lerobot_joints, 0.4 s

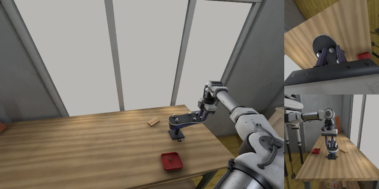R joints 54 102 -91 60 -79 95 85, 834 -262 181, 0 0 -100, -98 -19 0, 30. Torso joints 612. Base. Camera 258 21 630, 85 20 -49, 23 -97 0
{"j1.pos": 54.5, "j2.pos": 102.1, "j3.pos": -91.3, "j4.pos": 60.5, "j5.pos": -79.1, "j6.pos": 94.6, "j7.pos": 85.5, "grip.pos": 27, "t1.pos": 612.1, "forward.pos": 0.0, "left.pos": 0.0, "turn_left.pos": 0.0}

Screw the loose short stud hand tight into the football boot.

{"j1.pos": 54.7, "j2.pos": 103.1, "j3.pos": -90.8, "j4.pos": 60.7, "j5.pos": -78.9, "j6.pos": 94.9, "j7.pos": 85.7, "grip.pos": 27, "t1.pos": 612.1, "forward.pos": -0.1, "left.pos": -0.1, "turn_left.pos": 0.0}
